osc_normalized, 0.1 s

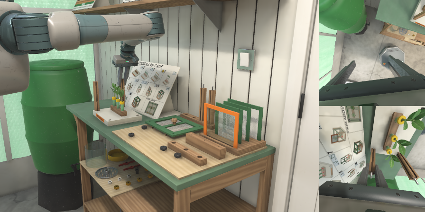R 729 -38 166, 20 37 -91, -88 47 0, 21. L 397 420 338, 0 0 -100, 0 -100 0, 128. Base. Camera -484 -1012 456, 83 50 -26, 52 -86 0

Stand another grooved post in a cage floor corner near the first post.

[-0.003, 0.003, 0.000, 0.000, 0.000, 0.000, 0.29, 0.000, 0.000, 0.000, 0.000, 0.000, 0.000, -1.00, 0.000, 0.000, 0.000]
